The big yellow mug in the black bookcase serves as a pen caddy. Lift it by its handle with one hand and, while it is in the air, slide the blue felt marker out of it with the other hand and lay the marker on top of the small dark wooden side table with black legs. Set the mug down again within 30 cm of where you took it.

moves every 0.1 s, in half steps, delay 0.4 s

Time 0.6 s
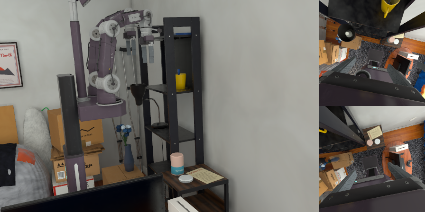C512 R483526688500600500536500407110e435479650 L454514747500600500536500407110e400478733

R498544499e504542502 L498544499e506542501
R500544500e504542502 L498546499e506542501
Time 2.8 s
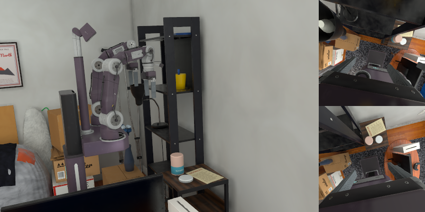C512 R483576688500600500536500407110e435528650 L454564747500600500536500407110e400528733

hold
L509502504503506495460
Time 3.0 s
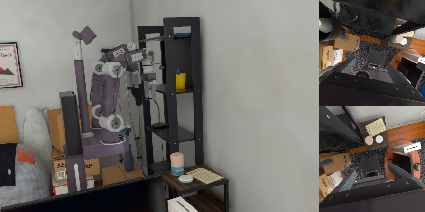C512 R483578688500600500536500407110e435530650 L454566747500600500536500407110e400530733

L522498509504512488460
L535494515505518485460
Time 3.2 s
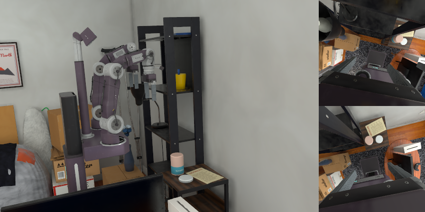C512 R483578688500600500536500407110e436532650 L454566747500600500536500407110e401532734

L541490521505522480460
L546490523507524477460
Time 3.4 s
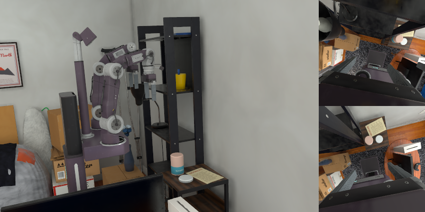C512 R483578688500600500536500407110e436532650 L454566748500600500536500407110e401532734

L549488522506524474480
L550488521504526475500
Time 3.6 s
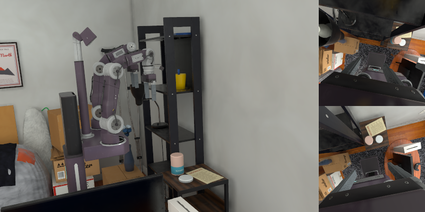C512 R483578688500600500536500407110e435532650 L458565749507600502528500404070e401532734

L550488521504526475500
L550486521504526475500
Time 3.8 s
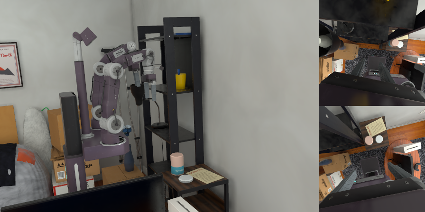C512 R483578688500600500536500407110e435532650 L463563752515599503520500402030e402532734

L551486519502526474500
L551486519500526473500
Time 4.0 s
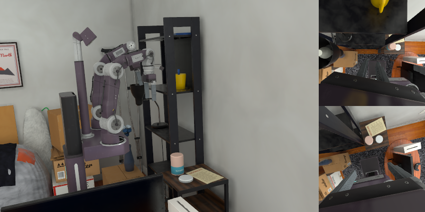C512 R483578688500600500536500407110e435532650 L467562754522597503513500401027e402532734

L549486518498526472500
L548486520497524474500
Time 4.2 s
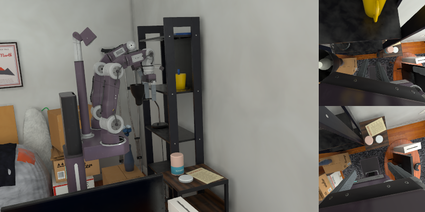C512 R483578688500600500536500407110e435532650 L474560757533594500500500400027e403532735

L549486518497524474500
L549484518497526474500
